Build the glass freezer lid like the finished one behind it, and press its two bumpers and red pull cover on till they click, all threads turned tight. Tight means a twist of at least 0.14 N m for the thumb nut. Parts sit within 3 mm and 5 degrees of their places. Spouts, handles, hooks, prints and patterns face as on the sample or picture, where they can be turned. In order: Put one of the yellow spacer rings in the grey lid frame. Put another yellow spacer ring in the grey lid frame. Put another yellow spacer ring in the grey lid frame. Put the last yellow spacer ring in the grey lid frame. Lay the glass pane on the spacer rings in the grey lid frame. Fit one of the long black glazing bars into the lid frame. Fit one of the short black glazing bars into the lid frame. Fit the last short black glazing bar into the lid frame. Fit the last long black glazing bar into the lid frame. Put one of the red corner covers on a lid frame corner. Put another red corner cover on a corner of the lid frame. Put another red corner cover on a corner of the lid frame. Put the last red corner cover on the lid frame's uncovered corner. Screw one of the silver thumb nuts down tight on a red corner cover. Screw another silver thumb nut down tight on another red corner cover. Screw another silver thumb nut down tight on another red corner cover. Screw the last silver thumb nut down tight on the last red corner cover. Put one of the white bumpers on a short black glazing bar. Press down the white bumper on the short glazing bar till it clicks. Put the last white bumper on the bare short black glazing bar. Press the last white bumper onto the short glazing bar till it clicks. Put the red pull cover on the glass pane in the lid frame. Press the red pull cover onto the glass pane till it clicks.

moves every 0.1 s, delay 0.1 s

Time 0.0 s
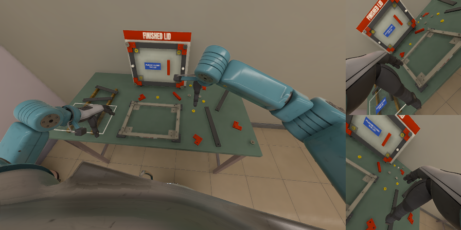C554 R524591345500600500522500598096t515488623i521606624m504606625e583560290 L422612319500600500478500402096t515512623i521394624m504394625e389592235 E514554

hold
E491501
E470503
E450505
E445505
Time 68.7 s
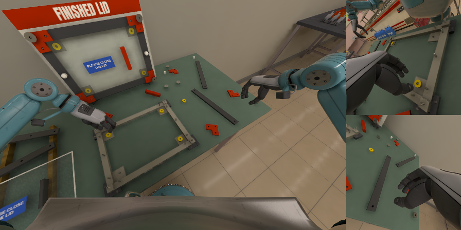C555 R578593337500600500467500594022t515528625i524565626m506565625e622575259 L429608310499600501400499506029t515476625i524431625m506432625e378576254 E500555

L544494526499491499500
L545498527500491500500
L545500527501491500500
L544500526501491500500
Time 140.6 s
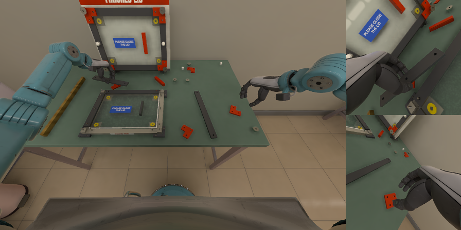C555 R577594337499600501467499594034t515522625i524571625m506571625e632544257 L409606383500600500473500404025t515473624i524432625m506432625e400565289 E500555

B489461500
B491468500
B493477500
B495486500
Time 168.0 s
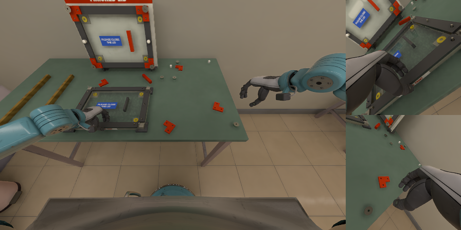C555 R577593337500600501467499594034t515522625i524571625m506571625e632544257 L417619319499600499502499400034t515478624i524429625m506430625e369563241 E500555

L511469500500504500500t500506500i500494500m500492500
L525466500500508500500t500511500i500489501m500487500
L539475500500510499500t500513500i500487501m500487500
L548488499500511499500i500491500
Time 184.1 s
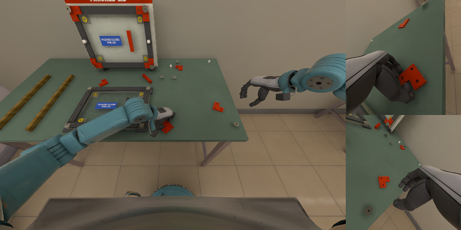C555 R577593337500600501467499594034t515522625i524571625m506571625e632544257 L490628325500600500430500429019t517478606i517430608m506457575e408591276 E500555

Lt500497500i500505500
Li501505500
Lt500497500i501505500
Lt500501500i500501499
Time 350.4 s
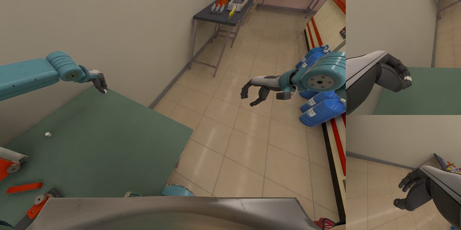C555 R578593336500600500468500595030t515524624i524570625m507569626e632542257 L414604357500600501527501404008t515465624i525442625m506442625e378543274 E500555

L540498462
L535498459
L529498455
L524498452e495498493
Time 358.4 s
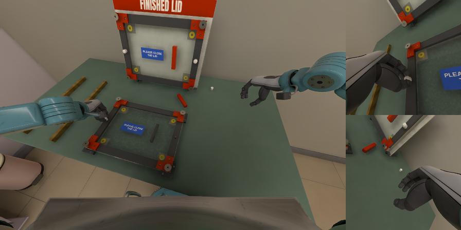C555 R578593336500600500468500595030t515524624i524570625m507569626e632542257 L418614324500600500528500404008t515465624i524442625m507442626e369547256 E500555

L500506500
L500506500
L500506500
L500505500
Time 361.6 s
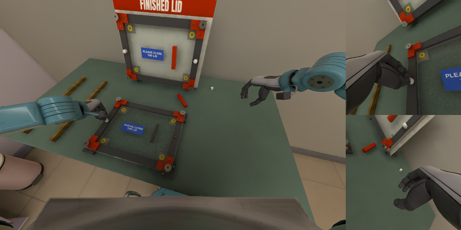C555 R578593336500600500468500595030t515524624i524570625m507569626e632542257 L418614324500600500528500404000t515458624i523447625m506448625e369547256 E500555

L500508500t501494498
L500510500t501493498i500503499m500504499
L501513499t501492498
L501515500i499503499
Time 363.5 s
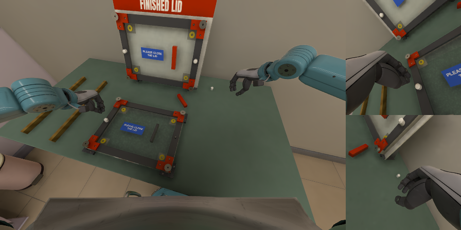C555 R569598358500600499469501595019t515530624i524565625m506565625e621547277 L418602327500600499494499400000t516456623i523448625m506450625e367543251 E500555

R483511545e470504536 L500483512500518500500t501492497i499504498m500504498
R483511544501501500500 L499483511500515500500t500499500i500501500m500501500
R484511544 L500486510500511500500
R484516542501501500500 L500492506i500501500
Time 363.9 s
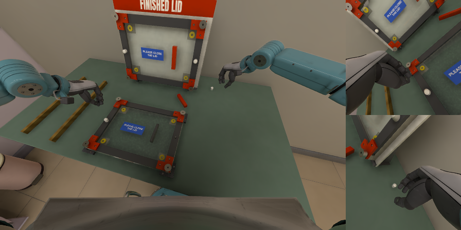C555 R562603376500600499470501595022t515528624i524566626m506565625e607549292 L418595332500600499473499404000t516458624i524448625m506449625e367541251 E500555

R486520538 L500497503500502500500m500502499
R490524527501501499500 Lt500497499i499502499
R494526517
R498524508
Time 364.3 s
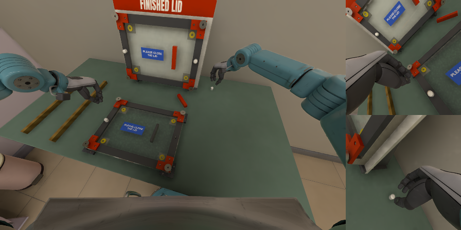C555 R557611387500600499471501596023t515528624i524566626m506565625e595553299 L418594333500600499471499404000t516458624i524448625m506450625e367541252 E500555

R500520503
R501511501
R500504500
hold
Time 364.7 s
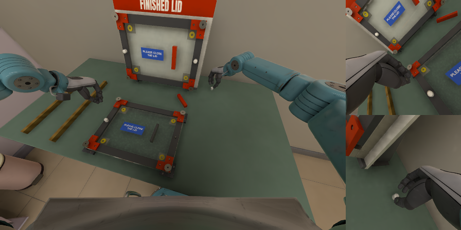C555 R557617389500600500471500596023t515528624i524566626m506565625e591557300 L418594333500600499471499404000t516458624i523448625m507450625e367541252 E500555

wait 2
R501503501
R502507503500500501500
R502511502
R501512501
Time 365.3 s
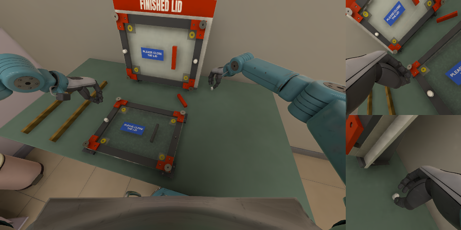C555 R557619389500600500471500596023t515528624i524566626m506565625e590558300 L418594333500600499471499404000t516458624i523448625m507450625e367541252 E500555

R500510500
R500507500t500502500i500496500m500497500
R500504500t500504500i500494500m500495500
R500502500t500504500i500494500m500495500
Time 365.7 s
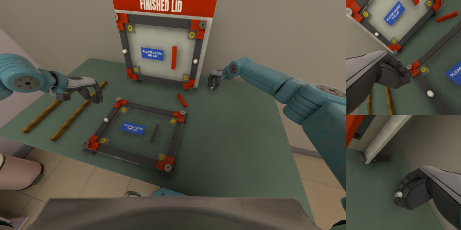C555 R557623390499600500471500596020t515529624i524564626m506564625e588560300 L418594333500600499471499404000t516458624i523448625m507450625e367541252 E500555

R500501500t500504501i500494500m500495500
Ri500494500m500495500
Rt500502500i500493500m500497500
Rt500504499i500498499m500499499
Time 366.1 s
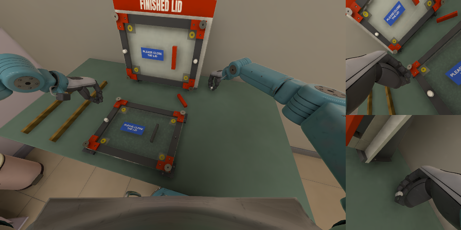C555 R557623390499600500471500596011t515532625i524557626m506558626e588560300 L418594333500600499471499404000t516458624i523448625m507450625e367541252 E500555

Rt500509497i499497498m500497498
Rt501514495i498496497m500495497
Rt501515495i498494497m499494497
R500493500t501513496
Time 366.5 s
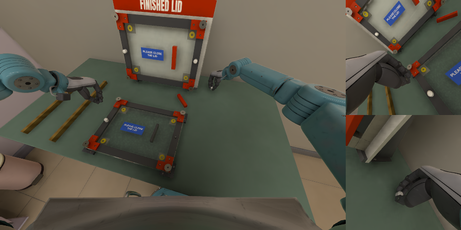C555 R557624390499600500471500596009t515534624i524557625m507558625e588560300 L418594333500600499471499404000t516458624i523448625m507450625e367541252 E500555

R500480500e506487501
R498467495500497500500i499493498e515481498
R496460485500491500500
R493466472499485500500
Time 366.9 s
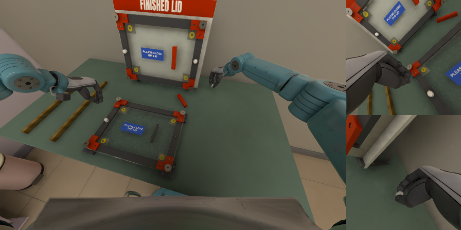C555 R557614388499600500468500595008t515534624i524557625m506558625e595554299 L418594333500600499471499404000t516458624i523448625m507450625e367541252 E500555

R489478459499483500500
R486490450500482500500
R486497447500482500500
R484500447499482500500e525497478
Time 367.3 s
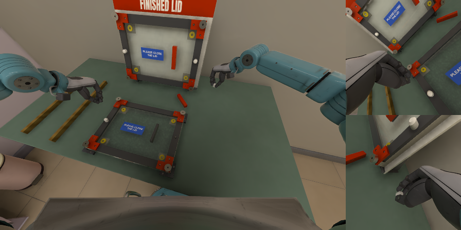C555 R553606373500600501449500586008t515534624i524556625m506558625e605552293 L418594333500600499471499404000t516458624i523448625m507450625e367541252 E500555

R481501448499482501500e520498481
R476501450499482501500e515498485
R472501452499482500500
R468500455499482500500
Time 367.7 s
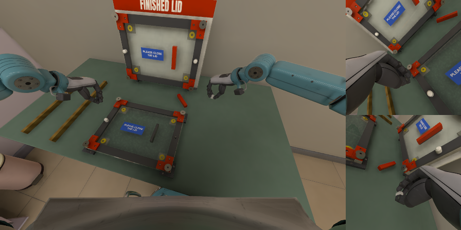C555 R544606349500600500427500568008t515534624i524556625m506558625e615551284 L418594333500600499471499404000t516458624i523448625m507450625e367541252 E500555

R465501457499482500500
R462501460499482500500
R460501462499482500500
R459500463499483501500
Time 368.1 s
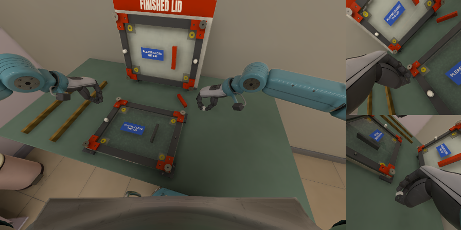C555 R530606331500600500412500547008t515534624i524556625m506558625e613553286 L418594333500600499471499404000t516458624i523448625m507450625e367541252 E500555

R459500464499483501500
R460500464500483500500e479502518
R460501465500483500500
R463504467500485500500
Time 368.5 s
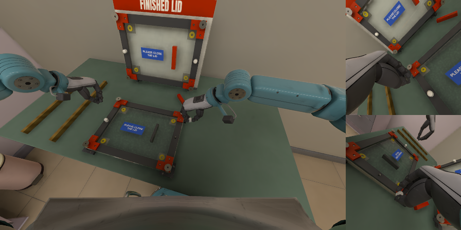C555 R513606315500600500403500523008t515534624i524556625m506558625e604554293 L418594333500600499471499404000t516458624i523448625m507450625e367541252 E500555

R468509471499490501500
R478514480499495501500
R488518490
R496515497500500500500
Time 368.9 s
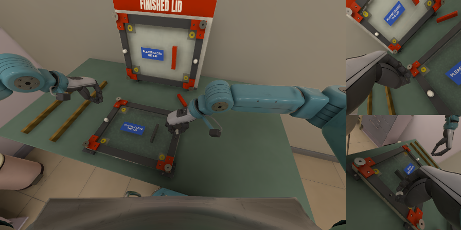C555 R502609305500600499401500511008t515534624i524556625m506558625e598558296 L418594333500600499471499404000t516458624i523448625m507450625e367541252 E500555

R499508499
hold
hold
hold
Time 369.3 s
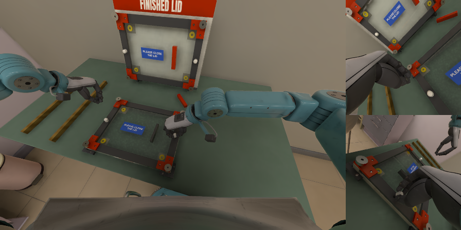C555 R501613304500600499401500511008t515534624i524556625m506558625e596561296 L418594333500600499471499404000t516458624i523448625m507450625e367541252 E500555

R501500500
R503501498
R503503497
R502505499
R501505500
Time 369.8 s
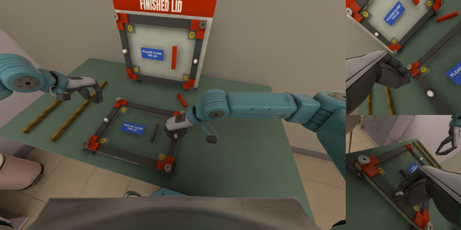C555 R502615303500600499401500511008t515534624i524556625m506558625e597561295 L418594333500600499471499404000t516458624i523448625m507450625e367541252 E500555

R500506500
R500506500
R500506500
R500505500
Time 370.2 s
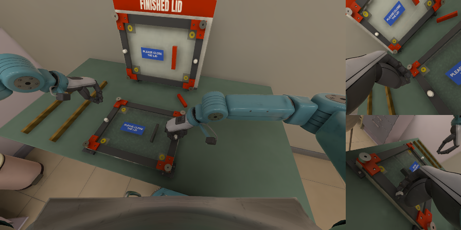C555 R502617303500600499401500511008t515534624i524556625m506558625e597562295 L418594333500600499471499404000t516458624i523448625m507450625e367541252 E500555

hold
R500500500
hold
hold
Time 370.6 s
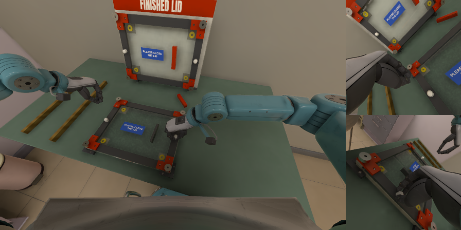C555 R502617303500600499401500511008t515534624i524556625m506558625e597562295 L418594333500600499471499404000t516458624i523448625m507450625e367541252 E500555

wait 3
Rt500507498i499496499m500496499
Rt500501500i500499500m500499500
Rt500499500i500501500m500501500
Rt500499500i500502500m500502500
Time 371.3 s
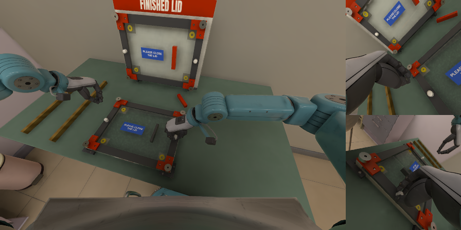C555 R502617303500600499401500511009t515533624i524557626m506558625e597562295 L418594333500600499471499404000t516458624i523448625m507450625e367541252 E500555

Rt500498500i500502500m500502500
Rt500498500i500503500m500503500
R500500500t500498500
Rt500500499i500503500
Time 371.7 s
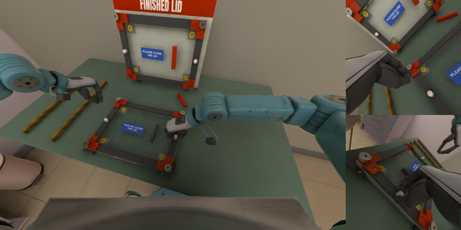C555 R502617303500600499401500511015t515531624i524560626m506561625e597563295 L418594333500600499471499404000t516458624i523448625m507450625e367541252 E500555

Rt500500499i500503500
Rt500500501m501501500
R500498500t500499501
R500494500
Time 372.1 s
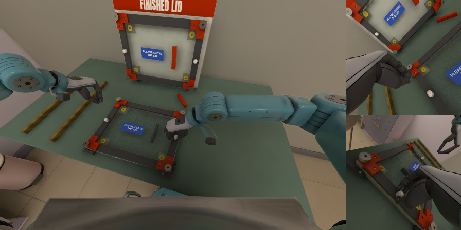C555 R502617303500600499401500511017t515530624i524563626m506563625e597562295 L418594333500600499471499404000t516458624i523448625m507450625e367541252 E500555

R500491500501500500500t500505500i499494500m500496500
R500493500t500506500
R501497500t500506500i500494500m500495501
Rt500506499i500494499m500495500
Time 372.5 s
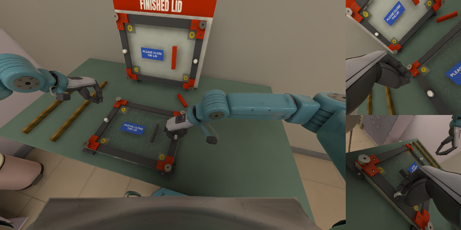C555 R502614303500600500401500511009t515535625i524558626m506559625e597561295 L418594333500600499471499404000t516458624i523448625m507450625e367541252 E500555

Rt500505500i500494500m500495500
R500500500t500505500i500495500m500499499
Rt500504500
Rt500506497i499496498m500494497
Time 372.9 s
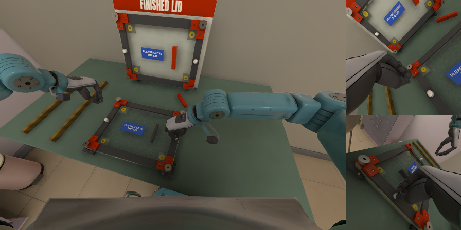C555 R502614303500600500401500511000t515540625i524552626m507557626e597561295 L418594333500600499471499404000t516458624i523448625m507450625e367541252 E500555

hold
Rt501506498i499497499m499494499
R500503500i499497499
R500506500t501506498i499496498m500497499
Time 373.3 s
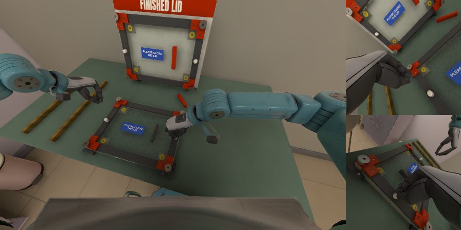C555 R502614304500600500401500511000t515543623i524551625m506553624e597561295 L418594333500600499471499404000t516458624i523448625m507450625e367541252 E500555

R501509499t501507498m500497499
R501511499t501506498i499496499m500498499
R501513498t501504499i499497499m500499500
R501515499
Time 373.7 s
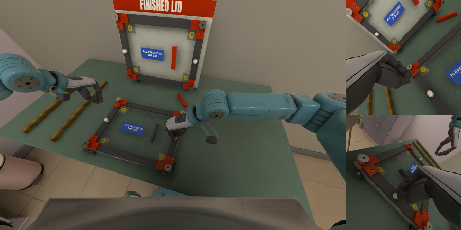C555 R501614304499600501401499511000t515543623i524550625m506552624e597562295 L418594333500600499471499404000t516458624i523448625m507450625e367541252 E500555

R501516499
hold
R501517499
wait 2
R501506499
R501496499
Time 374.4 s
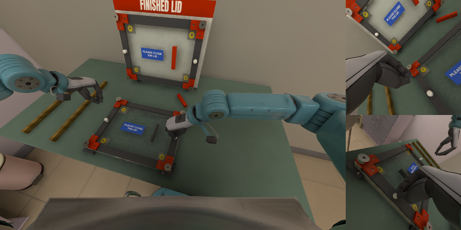C555 R502614304500600501401500511000t515543623i524551625m506552624e597561296 L418594333500600499471499404000t516458624i523448625m507450625e367541252 E500555

R501486503499499500500
R502478511501498501500
R504481526503494500500t501499500i500501500m500502500
R507490540504489499500t500490501i501510501m500510501
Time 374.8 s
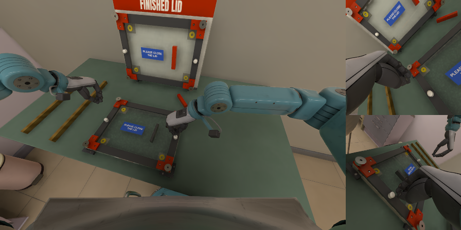C555 R502608307500600501400500508000t515543624i524551625m506553625e598559296 L418594333500600499471499404000t516458624i523448625m507450625e367541252 E500555

R508496547505487500500t500484501i500515501m500514501
R508499549506487501500i500514500m500512500
R509501549506487500500t500491500
R509501549506486500500
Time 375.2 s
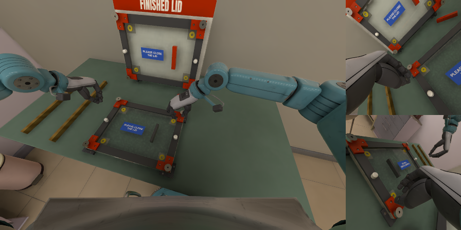C555 R506606330499600509401500488024t515528625i524566625m506567625e593556299 L418594333500600499471499404000t516458624i523448625m507450625e367541252 E500555

R509501549506486501500
R509502549506486501500
R509504549507487501500e471499511
R509508546506488501500e467498511
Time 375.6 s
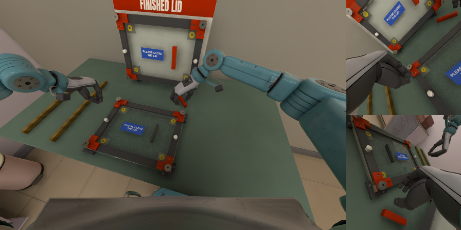C555 R509607350494599516405499468026t515526624i524567625m506568625e583557303 L418594333500600499471499404000t516458624i523448625m507450625e367541252 E500555

R508516536505490501500
R505523524504492501500
R503524512
R502519505502499500500
